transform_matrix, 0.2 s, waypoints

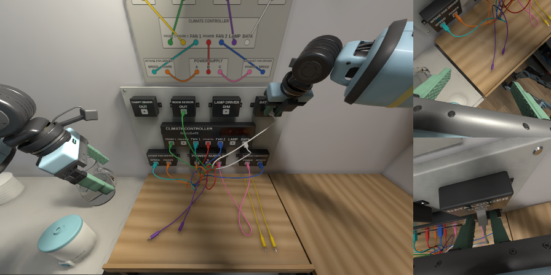R 634 -229 384, 59 0 -81, -1 -100 0, 28. L 429 269 301, 21 -30 -93, -81 -58 0, 110. Base. Head 0 34. Camera 180 0 579, 83 0 -55, 0 -100 0
right matrix: 0.807 -0.005 0.590 0.634 -0.006 -1.000 -0.001 -0.229 0.590 -0.003 -0.807 0.384; gripper: 0.028
left matrix: 0.540 -0.814 0.214 0.429 -0.756 -0.581 -0.302 0.269 0.370 0.001 -0.929 0.301; gripper: 0.110
base: 0.000 0.000 0.000
head: 0.002 0.587

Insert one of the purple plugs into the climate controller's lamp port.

right matrix: 0.804 0.000 0.594 0.606 -0.001 -1.000 0.002 -0.230 0.594 -0.002 -0.804 0.412
left matrix: 0.545 -0.810 0.216 0.429 -0.753 -0.586 -0.300 0.269 0.369 0.001 -0.929 0.301
head: 0.011 0.574
